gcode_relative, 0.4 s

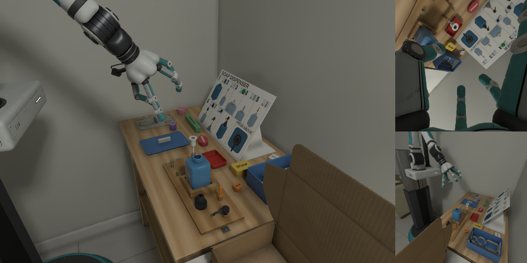R 554 29 360, 58 23 -78, 81 -7 58, 80, tips 0 -55 147, 112 -36 129, 26 36 147, -26 36 147, -112 -36 129. Camera 473 -716 633, 20 85 -49, 97 -24 -2

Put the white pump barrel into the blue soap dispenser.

G91 G1 X5.2 Y17.2 Z-50.6 A-18.6 B1.2 C13.0 S53.3
M100 (thumb) 0.0 13.5 -0.9
M100 (middle) -4.3 -6.6 -0.8
M100 (ring) 4.2 -6.6 -0.8
